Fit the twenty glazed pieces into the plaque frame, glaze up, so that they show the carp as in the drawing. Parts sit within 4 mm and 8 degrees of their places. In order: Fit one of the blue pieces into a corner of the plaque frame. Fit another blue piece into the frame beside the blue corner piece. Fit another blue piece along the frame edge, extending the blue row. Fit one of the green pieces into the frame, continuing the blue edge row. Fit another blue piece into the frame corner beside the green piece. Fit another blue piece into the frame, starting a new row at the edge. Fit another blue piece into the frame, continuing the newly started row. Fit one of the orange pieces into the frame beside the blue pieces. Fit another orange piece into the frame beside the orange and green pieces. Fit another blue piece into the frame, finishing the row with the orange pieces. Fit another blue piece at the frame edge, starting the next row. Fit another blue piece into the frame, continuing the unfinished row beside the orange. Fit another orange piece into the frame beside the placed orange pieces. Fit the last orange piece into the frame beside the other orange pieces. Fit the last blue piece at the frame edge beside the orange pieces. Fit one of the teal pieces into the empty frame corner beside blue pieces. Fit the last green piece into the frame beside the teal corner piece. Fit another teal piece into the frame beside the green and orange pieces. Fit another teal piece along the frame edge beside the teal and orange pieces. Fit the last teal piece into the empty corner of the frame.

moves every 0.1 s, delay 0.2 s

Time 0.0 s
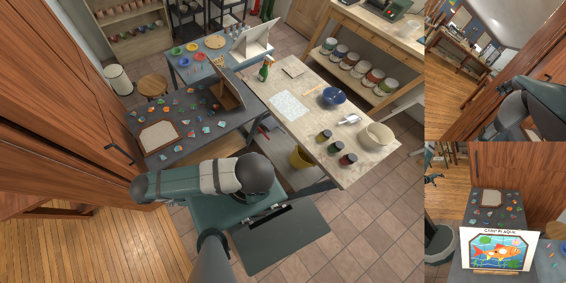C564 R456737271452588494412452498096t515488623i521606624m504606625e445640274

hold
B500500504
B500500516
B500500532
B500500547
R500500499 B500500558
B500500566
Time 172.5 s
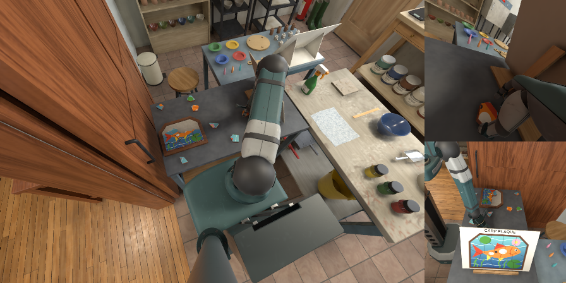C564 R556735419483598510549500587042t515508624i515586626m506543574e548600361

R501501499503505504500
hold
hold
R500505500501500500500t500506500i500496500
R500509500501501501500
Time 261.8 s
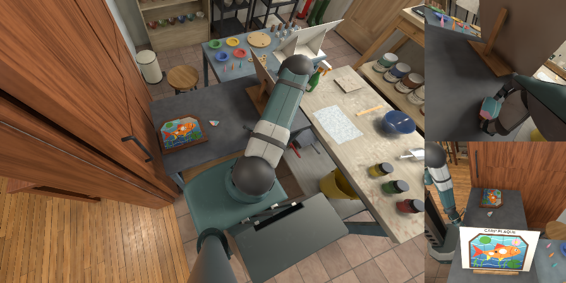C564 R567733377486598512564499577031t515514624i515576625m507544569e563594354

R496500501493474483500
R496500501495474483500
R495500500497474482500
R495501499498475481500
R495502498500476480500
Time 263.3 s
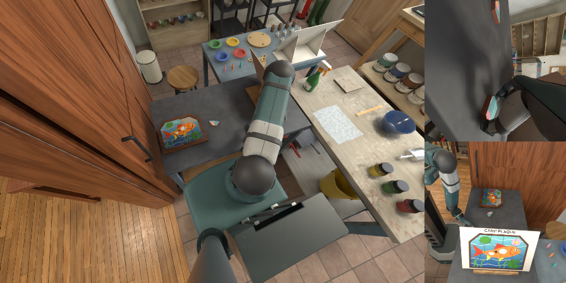C564 R565733377559578522464500593031t515514624i515576625m507544568e554604359

R501487500500501502500t500496500i499504500
R502487501497509511500t500494500i500508500m500500501
R503491502494518520500t500496500i500506500m500500503
R505494503495523524500m500500504
R505496504497526525500
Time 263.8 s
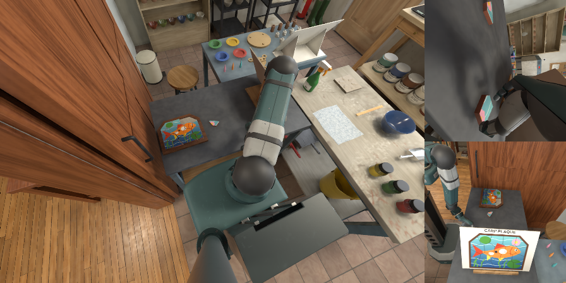C564 R565729377554582518470499595037t515510624i515581625m507544569e555597358

R504497503500528524500t500501500m500500502
R504498501502529523500
R504499500504530521500
R505499499507530520500
R505500498509530519500
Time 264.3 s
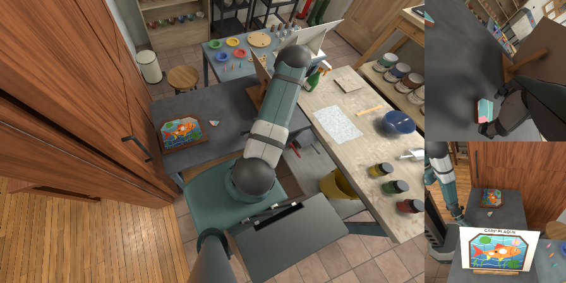C564 R566728378515599497519500598040t515509624i515584625m507544574e558587354

R504501497511530518500
R503501496514529517500
R502502495517528516500
R502503495520527515500
R502504494520524514500
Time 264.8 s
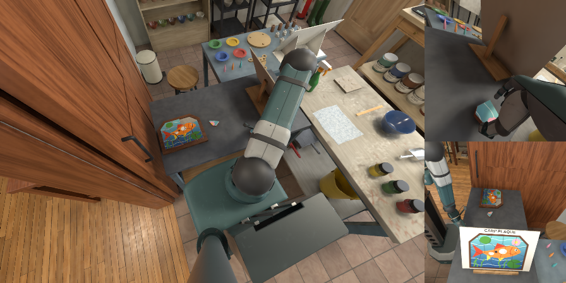C564 R567728377482597517569500572040t515509624i515584625m507544574e562590353

R501503496513514508500
R500501499505505503500
hold
R500500500
R500501500t500505500i500495500
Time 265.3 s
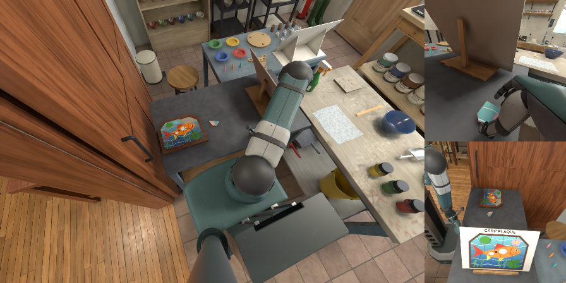C564 R567729377475584549589500545040t515509624i515584625m507544574e565601354

R500505500
R500508500500499499500i500495500
R500510500499499499500t499504500i500495500
R500509501i500495500
R500505500t500503500i500495500
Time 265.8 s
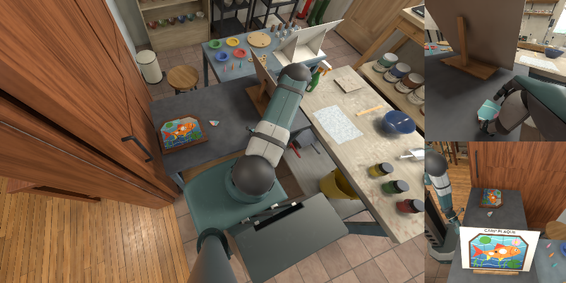C564 R567731377476584548589500546033t515514624i515579625m507544574e565603354

Rt500499500i500495500
Rt500501500i500498500
R500500500499499499500t500504500i500497500m500500498
R500499502492492495500t501506500i501497500m500500497
R499499504485484491500m500500497
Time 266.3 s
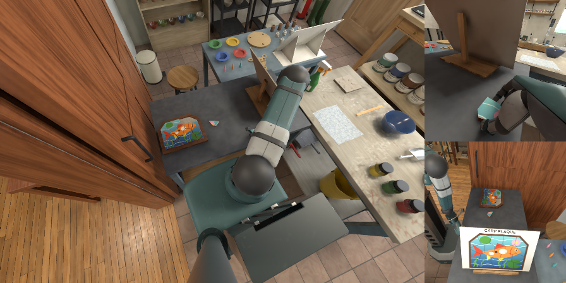C564 R567733377475584548589500546030t515514624i515574625m507544574e565605355

R499499504484480489500t500505499i501495499m500500497
R499498504485479488500
R498499504487478487500m500500498
R497499503488477487500
R497499503490477487500
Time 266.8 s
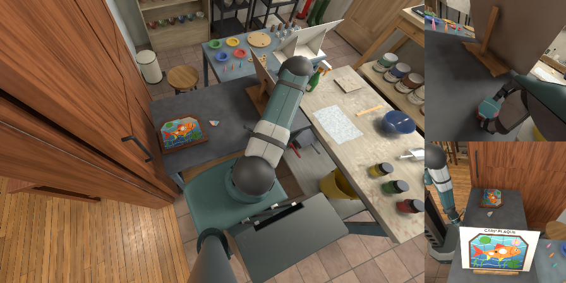C564 R567733377483597518570499572028t515516624i515574625m507544569e563596354

R497499503491477486500
R496500502493476485500
R496500501495478486500
R497500500497487491500
R499500500
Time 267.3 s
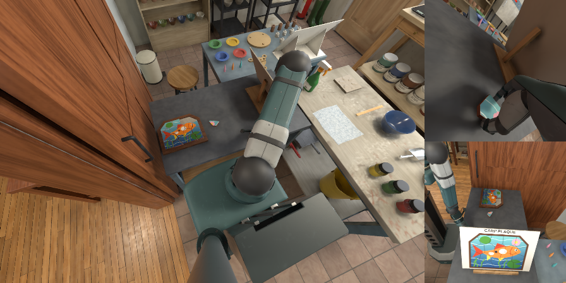C564 R566733378506600498532499595028t515516624i515574625m507544568e560592355

R500500500499499500500
hold
hold
R499494500500498499500
R497487500500496497500
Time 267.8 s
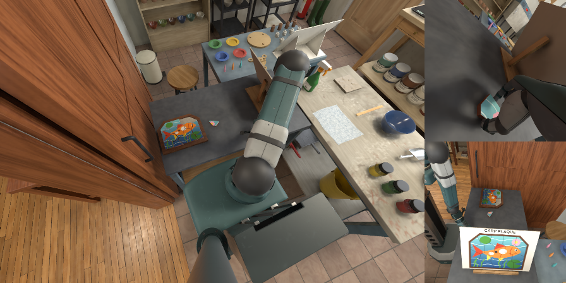C564 R566733378512599497524500597028t515516624i515574625m507544568e559592355

R488481502500494498500
R476479505499494500500
R463484507498492502500
R453491509498489502500
R448496510498488502500
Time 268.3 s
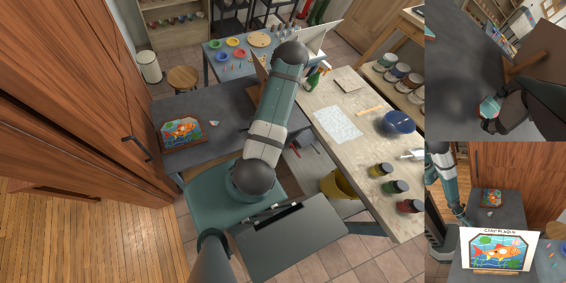C564 R559725379513599497515501599028t515516624i515574625m507544568e554585354

R447498510498488502500
R447499510498489502500
R446500510498489503500
R446500511498489502500
R446500510498489502500
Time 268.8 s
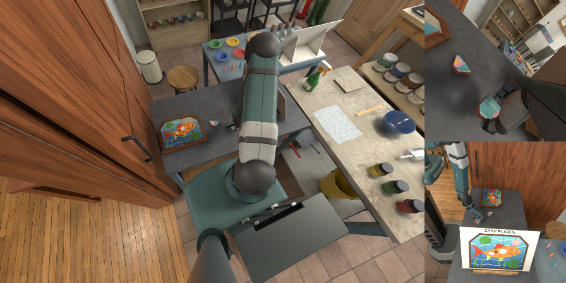C564 R535723384511599496495504600028t515516624i515574625m507544568e534581357

R446500510498489502500
R446500510498489502500
R447500509498490502500
R447500509498491501500
R447499509498491501500
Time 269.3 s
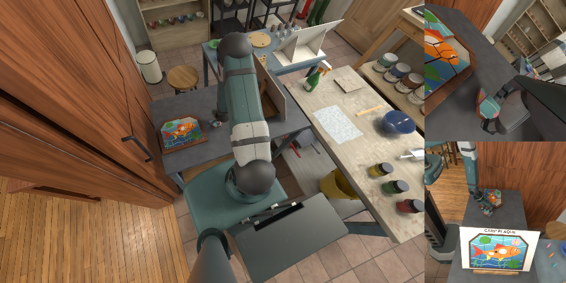C564 R504723390509599494472508596028t515516624i515574625m507544568e514581357

R446499509498492501500
R446500510498492501500
R447500510498492501500
R447500509498493501500
R449501508498494501500
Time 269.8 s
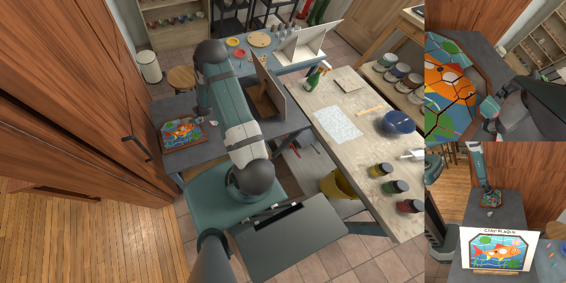C564 R476723395509599491457512589028t515516624i515574625m507544568e498583353

R458502507498495501500
R470503504
R484501502500499501500
R495500500500499500500
hold
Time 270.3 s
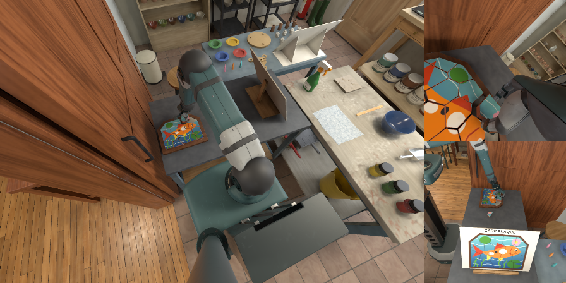C564 R454724399509599488449514585028t515516624i515574625m507544568e487588350

hold
R499502500500501501500
R499504501500502501500
R500505501
R500505500
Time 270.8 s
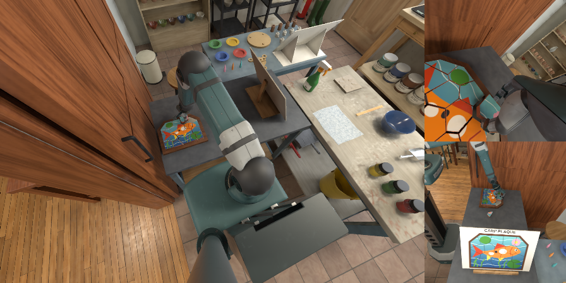C564 R454725399508599488449514585028t515516624i515574625m507544568e486589350

R500505499
R499503499
R499502499
R499502499500500500500
hold
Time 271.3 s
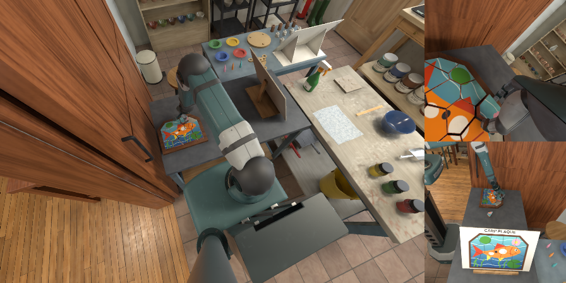C564 R453727399508599488449514585028t515516624i515574625m507544568e486591350

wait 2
Rt501502500i500498500
Rt500499500i500499500
Rt500498500i500502500
Rt500496500i500504500
Rt500496500i500505500
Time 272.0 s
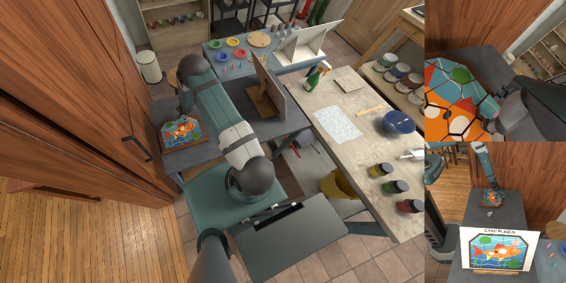C564 R453728399508599488449514585029t515516624i515575625m507544568e485592350

Rt500497500
Rt500499500i500503500
Ri500503500
hold
hold
Ri500502500
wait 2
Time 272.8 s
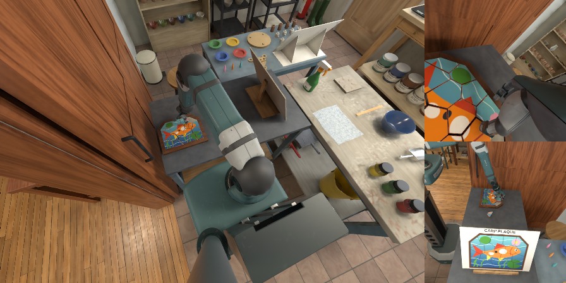C564 R453728399508599488449514585035t515511624i515580625m507544568e485592350

R506490499500501500500t500504500i500498500m500500505
R513482499500503501500t500505500i500496500m500500503
R529483497501507502500m500500501
R544490496502510503500t500499500i500501500m499500503
R550495496503512503500t500498500
R551498496503513503500m500500503
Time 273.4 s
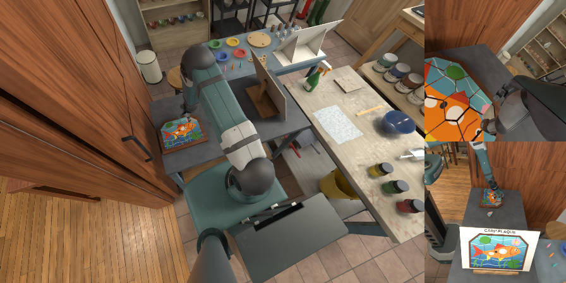C564 R462722398505599489456512589030t515516624i515577625m507544571e489585350

R552501496503513503500
R552502496504514503500
R552507496504514503500
R549512496503513502500
R536516498502509501500
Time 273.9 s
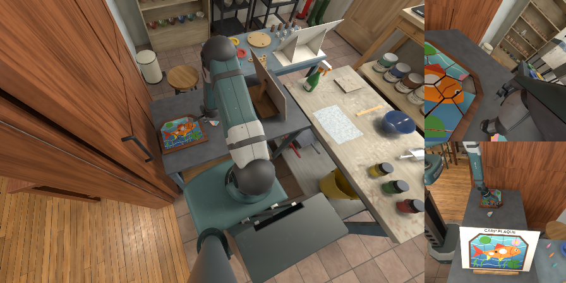C564 R486721396497600495476504597033t515514624i515580625m506544574e503581354

R522517499502506501500
R511511500
hold
hold
hold
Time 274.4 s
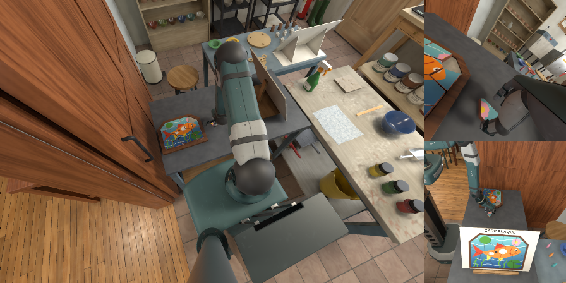C564 R502728395493600500491500600033t515513624i515580625m506544574e513588359

R501504500t500506500i500495500
R501509499
R500510499i500495500
R500509500t500504500i500495500
R500506500t500504500i500496500
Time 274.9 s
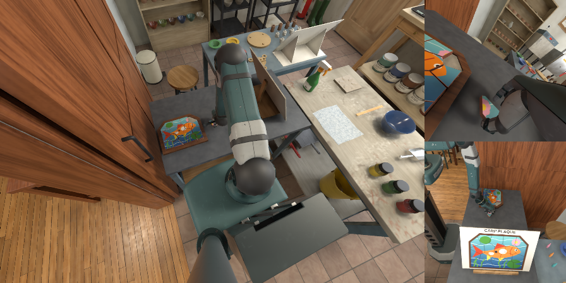C564 R502730394494600500491500600028t515517624i515576625m506544574e513590360

Ri500495500
Rt500504500i500496500
R501500500500501501500t499500500i500499500
R502500500500509506500t500503499i500497499m500500498
R503500500500517513500m500500497
R503501499501521516500t501505499i500496499m500500497
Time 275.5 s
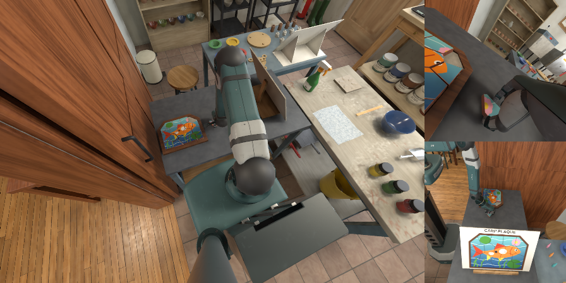C564 R502733395493600500492500600021t515521625i515571626m506544574e513593361

R503501498502521516500m500500497
R503501498504520517500m500500497
R504501498505520517500
R504501497507519518500
R503502497508516517500
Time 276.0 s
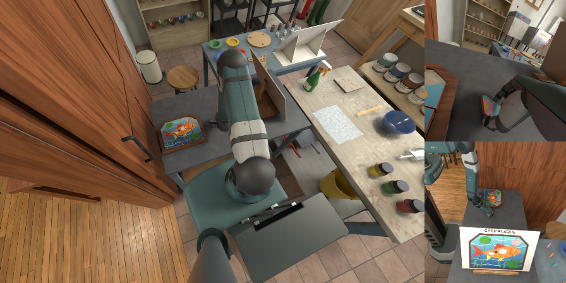C564 R503733394467594510528500596020t515522624i515571625m507544570e515597362

R502502498505509510500
R501500500502503504500
R500500500
hold
hold
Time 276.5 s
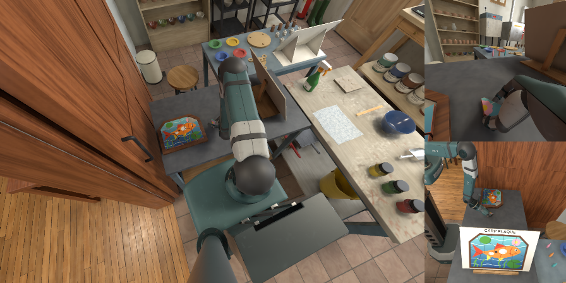C564 R503733394451582528550500587020t515522624i515571625m507544569e516604363

hold
R501499499503504505500
R501496498506508510500
R500489499505505507500
R496483501501501503500
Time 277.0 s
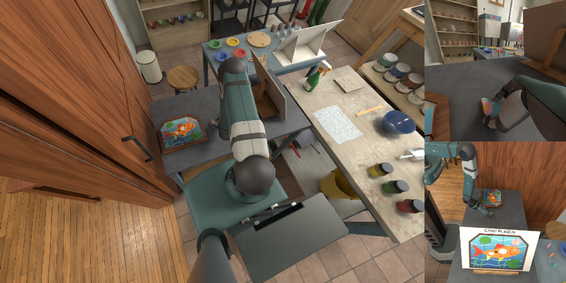C564 R503733394449580531552500586020t515522624i515571625m507544569e516605363

R480482504497496501500
R463484507495493501500
R454490509494491500500
R451496510493491500500
R450498510492491500500
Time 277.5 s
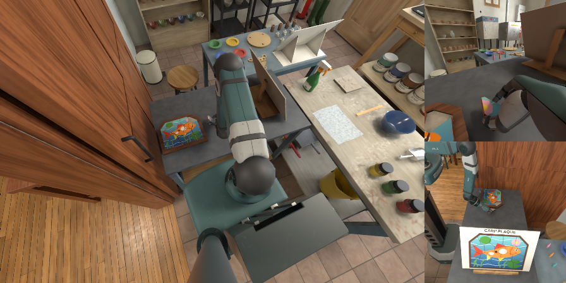C564 R497726395444576532552503585020t515522624i515571625m507544569e510598361

R452500509492491499500
R461501507494493498500
R472502504496495499500
R485501502
hold
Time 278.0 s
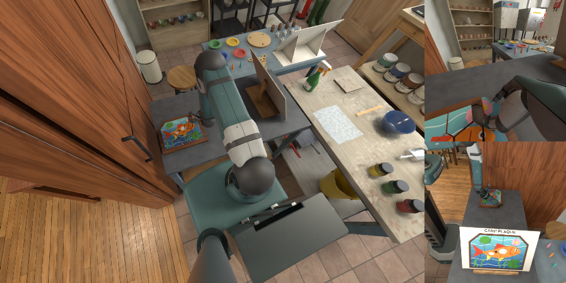C564 R470725400441580511537515592020t515522624i515571625m507544569e497593356

hold
hold
R500503500
R499505499499499499500
R499506499
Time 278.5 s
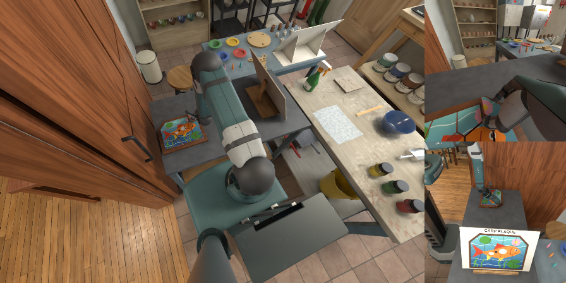C564 R466725400441580508535516592020t515522624i515571625m507544569e495593355

R500505500500500500500
R501503499t500503500i501496500m500500499
R501502499
hold
hold
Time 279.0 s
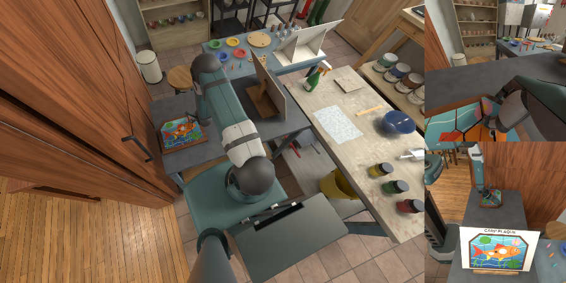C564 R466728400442581507535517592020t515522624i515571625m507544569e495595356

hold
Rt500502500i500498500
Rt500501500i500501500
Rt500498500i500502500
Rt500496500i500504500
Rt500495500i500505500
hold
Rt500498500
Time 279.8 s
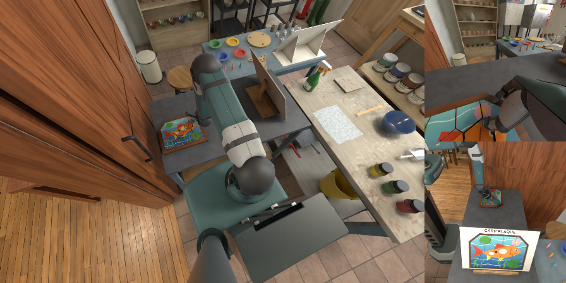C564 R466728400441581507535517592024t515519624i516573626m507544568e495596356

Ri500503500
hold
Ri500503500
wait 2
R501486500t501489500i500515500m500500503
R501471500498498497500t500477500i500530498m500500504
R503461500493493491500t500474499i500528497m500500505
R505459499489488485500t500481498i500515498
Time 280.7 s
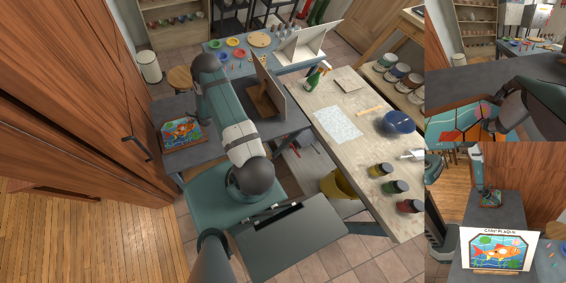C564 R467726399442581507535517592032t515515625i516580626m507544568e495593355

R508468498486483481500
R510480498485480481500m500500501
R511490498485478482500
R512497496486476484500
R511499496489479488500
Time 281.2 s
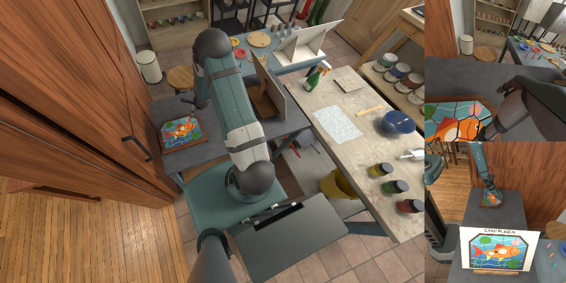C564 R471709398466592479518528594071t515488623i516605624m507544573e499573349

R509500497492485492500
R505500499495492496500
R502500500
hold
hold
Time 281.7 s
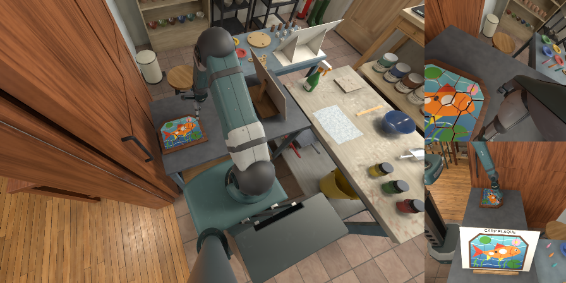C564 R477708395495590457495543590071t515488623i516604624m507543574e501573349

hold
hold
hold
hold
hold
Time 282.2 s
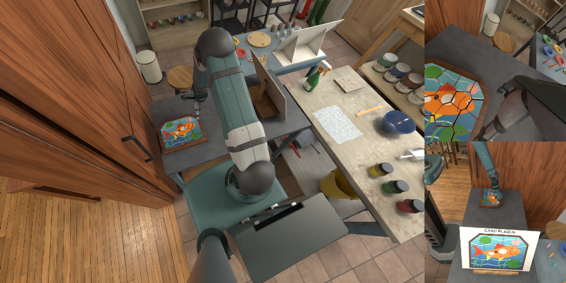C564 R477708395495590456495543590071t515488623i516604624m507543574e501573349

hold
hold
hold
hold
hold
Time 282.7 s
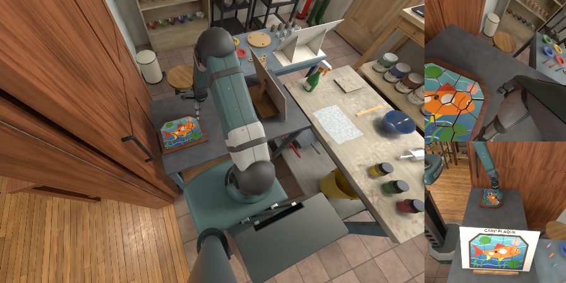C564 R477708395495590456495543590071t515488623i516604624m507543574e501573349

done
